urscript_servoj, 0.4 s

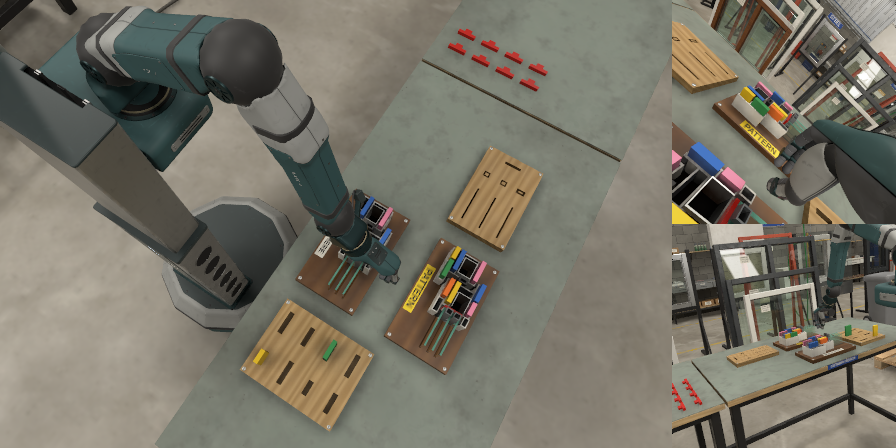R joints 90 54 109 -20 0, 76 -549 975, 0 0 -100, 0 -100 0, 17, tips 15 31 124, 21 63 126, 4 63 125. Torso joints 862. Base. Camera -192 -582 1960, 29 16 -94, 53 -85 2
servoj([1.5698, 0.9489, 1.9008, -0.3516, -0.0011])
rq_move(209)
set_thumb([0.015, 0.031, 0.124])
set_index([0.021, 0.063, 0.126])
set_middle([0.004, 0.063, 0.125])
set_torso([0.862])
set_base([0.000, 0.000, 0.0000])

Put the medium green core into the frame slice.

servoj([1.5672, 0.9492, 1.9004, -0.3511, 0.0003])
set_middle([0.004, 0.064, 0.125])
set_base([-0.114, 0.000, 0.0000])
